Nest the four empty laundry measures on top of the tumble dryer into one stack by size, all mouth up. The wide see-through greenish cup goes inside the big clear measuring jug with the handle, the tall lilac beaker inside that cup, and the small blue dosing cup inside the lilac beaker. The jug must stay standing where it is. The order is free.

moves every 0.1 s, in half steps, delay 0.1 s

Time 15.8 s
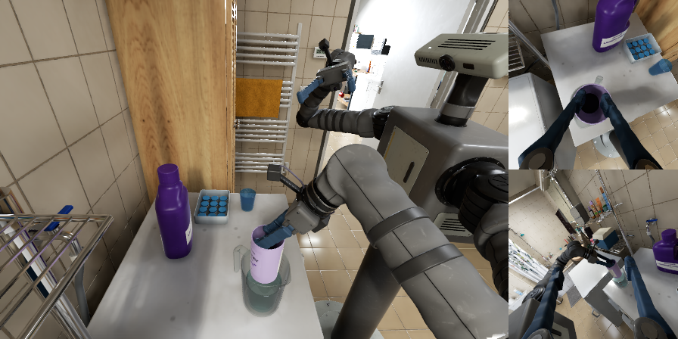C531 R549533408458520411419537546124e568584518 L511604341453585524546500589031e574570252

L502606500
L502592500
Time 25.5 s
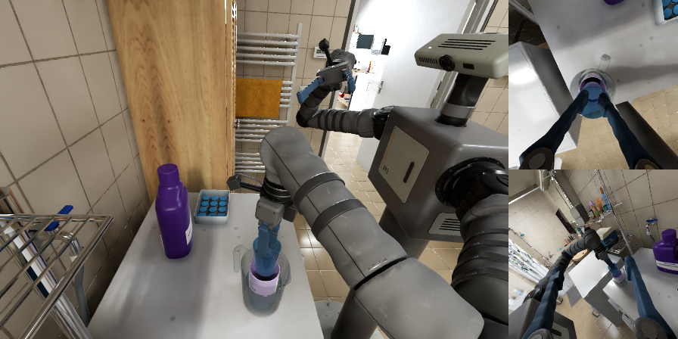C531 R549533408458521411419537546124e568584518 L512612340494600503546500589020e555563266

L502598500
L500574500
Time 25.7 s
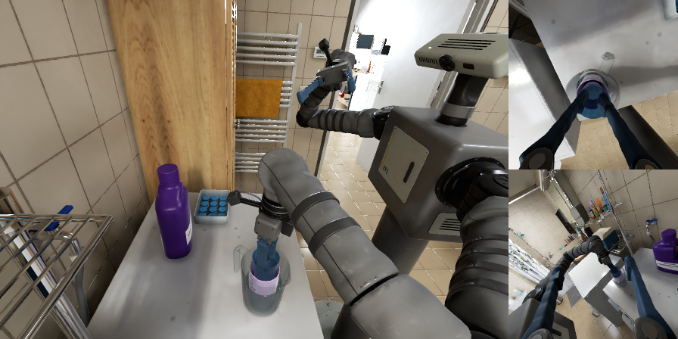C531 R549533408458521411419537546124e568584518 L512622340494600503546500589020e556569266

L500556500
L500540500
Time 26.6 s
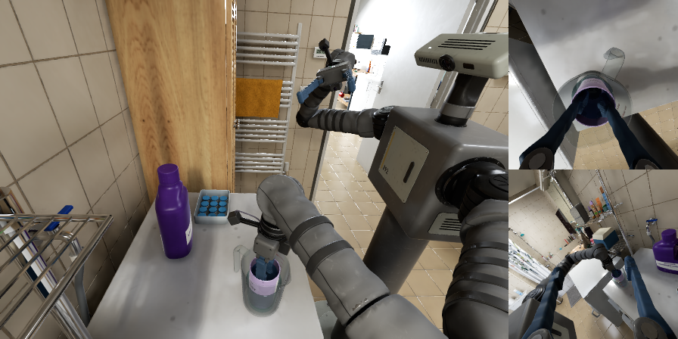C531 R549533408458521411419537546124e568584518 L513634340494600503546500589020e557575265

L500516500
L500518500
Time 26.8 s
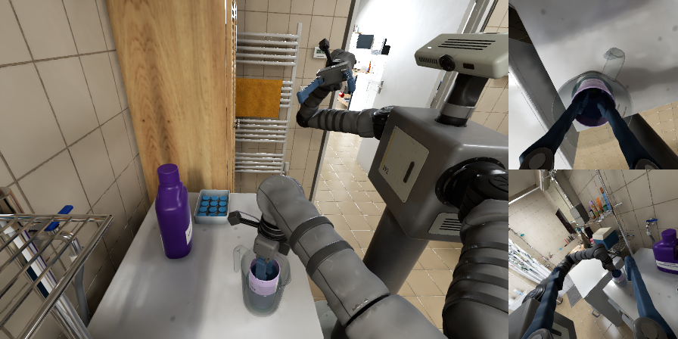C531 R549533408458520411419537546124e568584518 L513634340494600503546500589020e557576265

L500516500500500500490
L500514500500500500490
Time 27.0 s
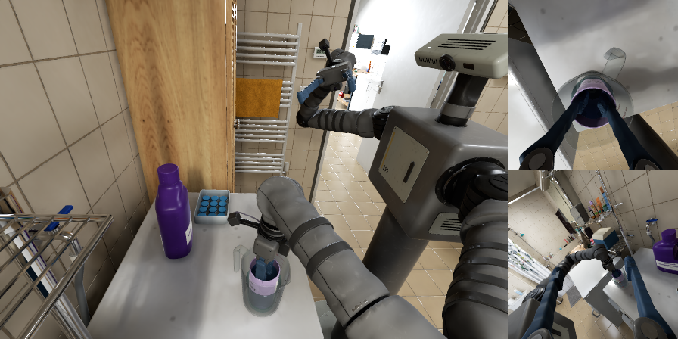C531 R549533408458521411419537546124e568584518 L513635340494600503546500589020e557576265

L500512500500500500490
hold
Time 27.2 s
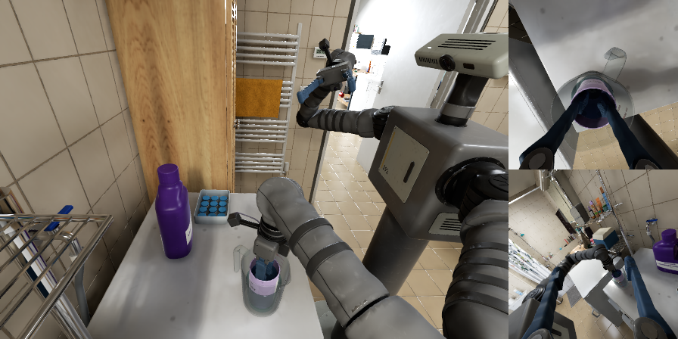C531 R549533408458521411419537546124e568584518 L513635340494600503546500589020e557576265

L500508500500500500492
L500500500500500500491
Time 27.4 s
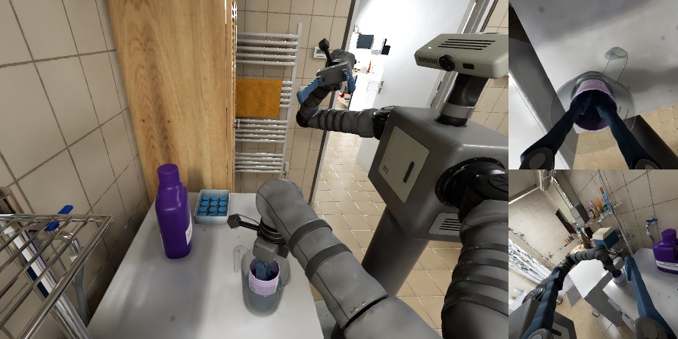C531 R549533407458521411419537546124e568584518 L512636340494600503546500589008e557577265

hold
L500500500
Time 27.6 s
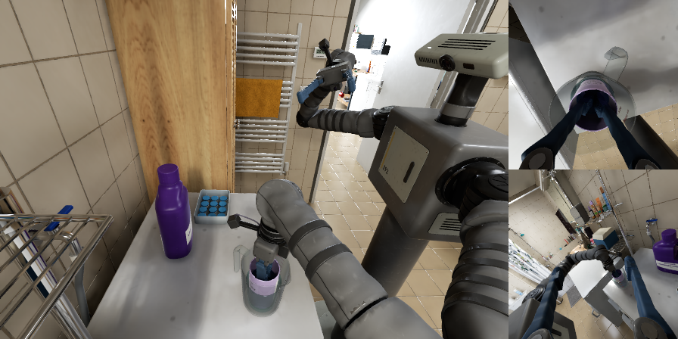C531 R549533408458521411419537546124e568584518 L513636340494600503546500589000e557577265

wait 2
L502470500
L504436498
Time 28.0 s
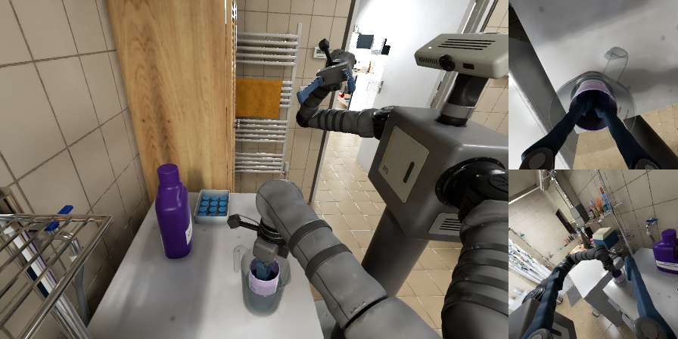C531 R549533408458521411419537546124e568584518 L513636340494600503546500589000e557577265

L506402496
L508390497502496504500
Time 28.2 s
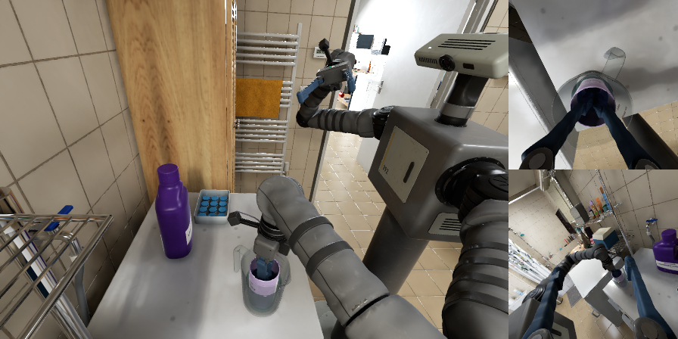C531 R549533407458521411419537546124e568584518 L513632340494600503546500589000e557575265

L508394497503486512500
L512406497506476521540
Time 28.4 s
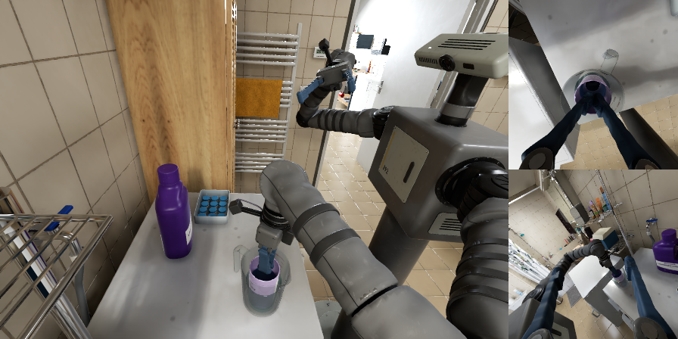C531 R549533408458521411419537546124e568584518 L513623339493600503545500589000e557570265

L518418495508470527540
L527424494510466531540
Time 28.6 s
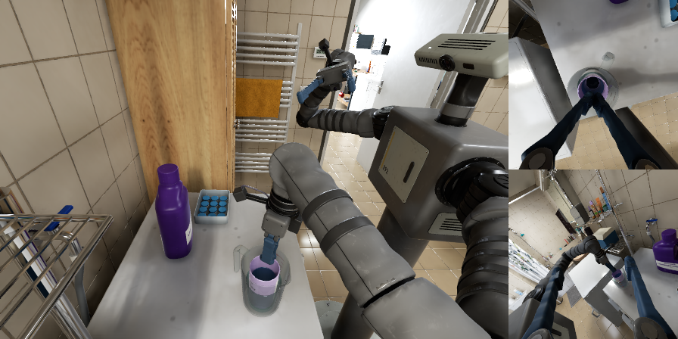C531 R549533408458521411419537546124e568584518 L514615339487599504540501592000e559567263

L533428494510466531540
L539430495510466531540
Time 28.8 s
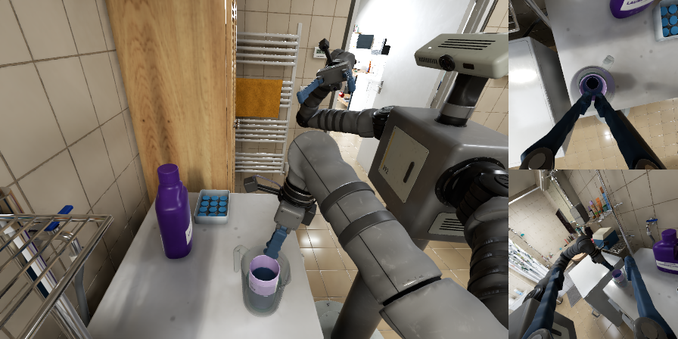C531 R549533407458521411419537546124e568584518 L516608339478597505531502595018e561565261

L537436495508468527540
L535446495506472523540
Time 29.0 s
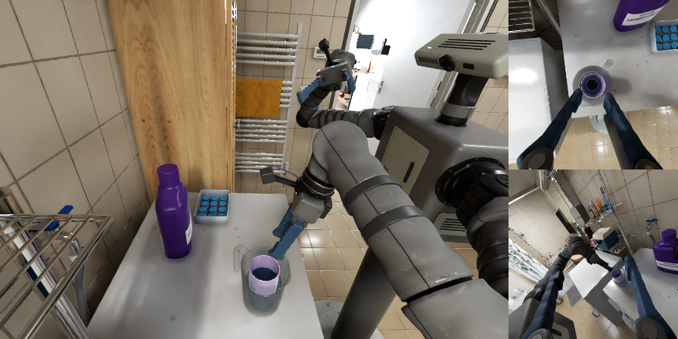C531 R549533408458520411419537546124e568584518 L519602338468595505521501598056e564564259

L522464496505482514540
L512484499501490508528
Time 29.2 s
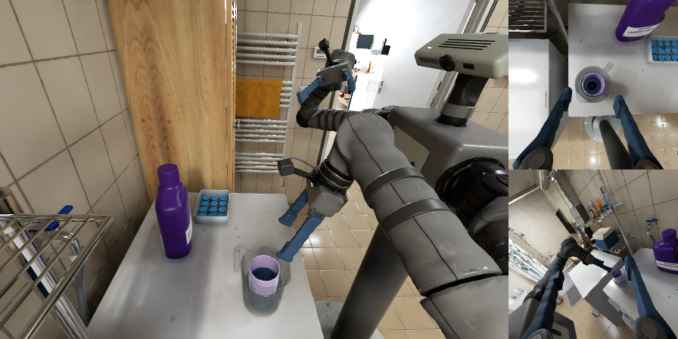C531 R549533407458520411419537546124e568584518 L522597338461592504512501599096e565562258

hold
L500500500500500500500
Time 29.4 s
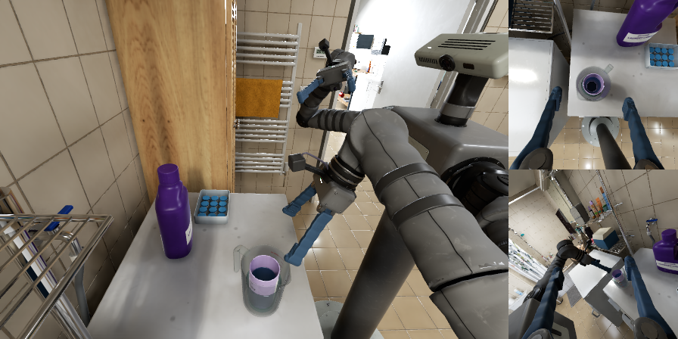C531 R549533408458520411419537546124e568584518 L524595338458591504509500600124e566561257

hold
hold
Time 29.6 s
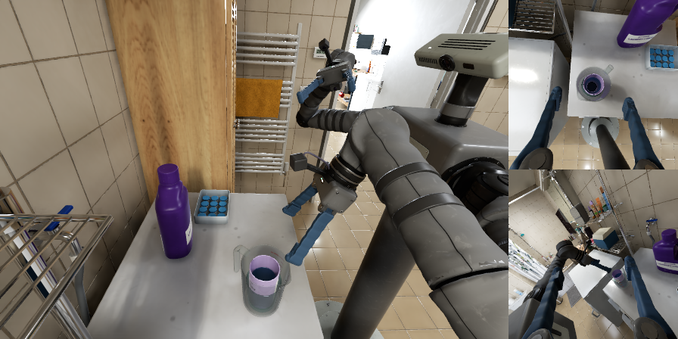C531 R549533408458521411419537546124e568584518 L524595338457590503508500600124e566561257

hold
hold
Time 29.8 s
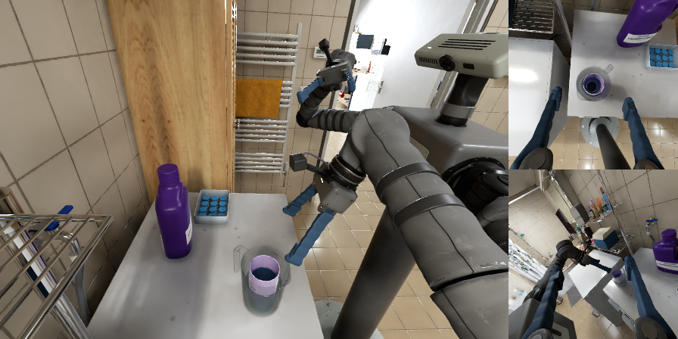C531 R549533407458521411419537546124e568584518 L524595338458591504508500600124e566561257

hold
hold
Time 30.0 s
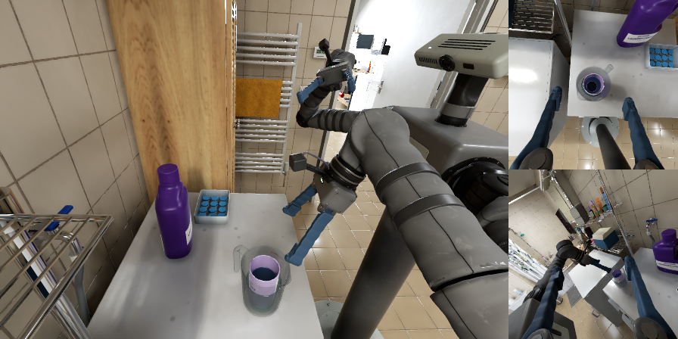C531 R549533408458521411419537546124e568584518 L524595338458591504508500600124e566561257

hold
hold
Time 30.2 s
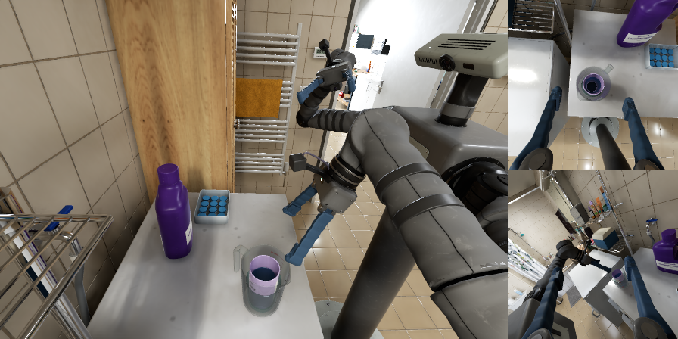C531 R549533408458521411419537546124e568584518 L524595338458591504508500600124e566561257

hold
hold
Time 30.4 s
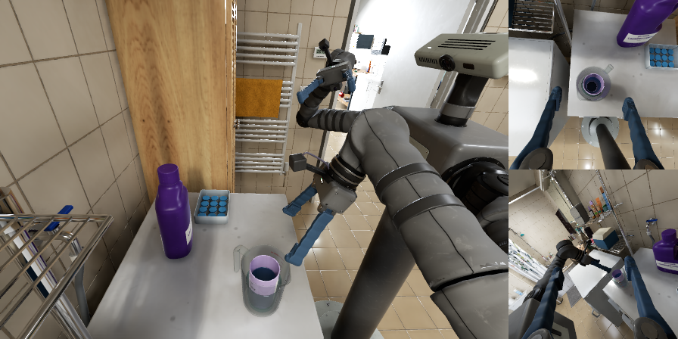C531 R549533408458521411419537546124e568584518 L524595338458591504508500600124e566561257

done
